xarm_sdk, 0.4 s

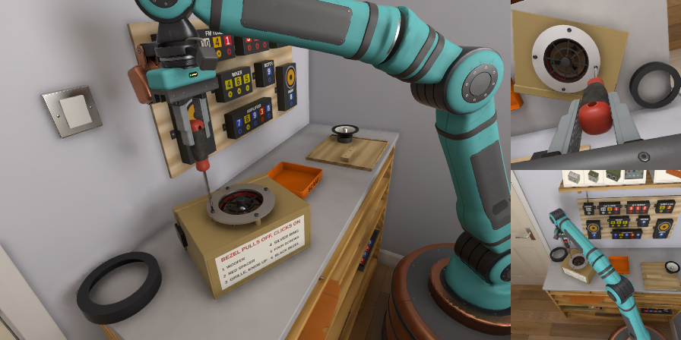R 696 451 1140, 0 0 -100, 17 98 0, 30. Camera 377 824 1301, 43 -78 -46, -90 -43 -10
arm.set_servo_cartesian([696.0, 451.3, 1139.9, -180.0, 0.2, 170.0])
arm.set_gripper_position(233)

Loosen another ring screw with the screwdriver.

arm.set_servo_cartesian([695.3, 453.9, 1137.3, -180.0, -0.4, 231.9])
arm.set_gripper_position(162)
